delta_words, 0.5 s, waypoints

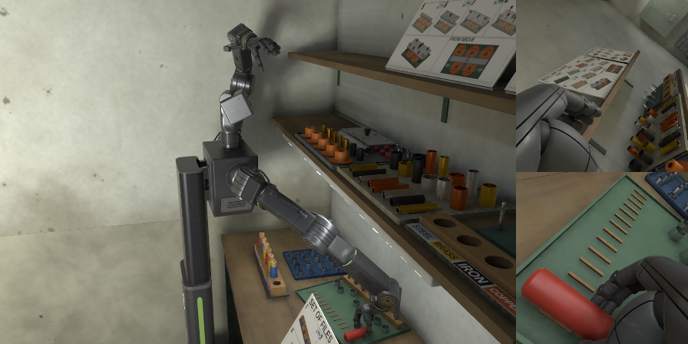R 336 988 1226, -4 98 -19, -39 16 91, 31, tips 12 17 105, 20 60 106, 5 61 106, -8 33 55, -18 33 50. L 28 116 1534, 42 80 -44, -37 59 72, 81, tips 13 10 103, 18 -89 104, 3 -90 105, -11 -90 102, -24 -88 86. Base. Camera 1816, -1 32 95, 100 2 0

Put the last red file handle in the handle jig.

R right 0 tipaway 0 close 20t501513497i499492498m500493498r500501498l500500500 L left 1 B500500500
